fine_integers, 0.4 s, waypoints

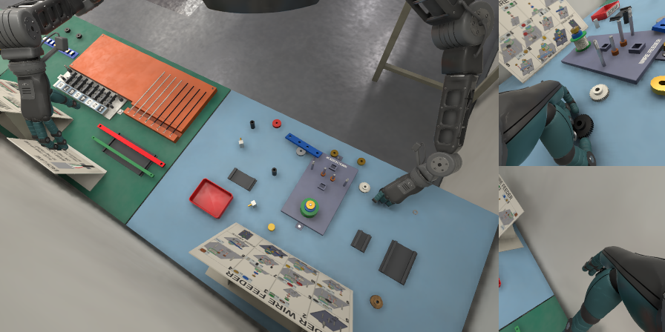R 405 -466 411, 0 0 -100, 100 0 0, 96, tips 15 -12 123, 21 106 124, 4 106 125, -13 107 122. L 424 411 -4, -8 -6 -100, -58 81 0, 29, tips 16 -17 107, 16 -78 108, 6 -43 74, -10 -40 66. Base. Camera 751 64 974, -40 -12 -91, -6 99 -10
40490,-46647,41070,-22204,-22222,-5,9600,1493,-1203,12306,2111,10564,12424,394,10633,12532,-1255,10668,12163,42368,41097,-365,9353,-28984,423,2878,1623,-1678,10660,1632,-7767,10764,601,-4345,7419,-988,-4015,6610,0,0,0

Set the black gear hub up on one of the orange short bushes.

40499,-46652,41105,-22205,-22227,1,9600,1492,-1200,12307,2113,10562,12425,393,10631,12533,-1256,10666,12164,42374,41102,-380,9352,-28990,439,2150,1613,-2151,10669,1631,-7271,10768,649,-4345,7431,-990,-4004,6640,-1,-3,-1
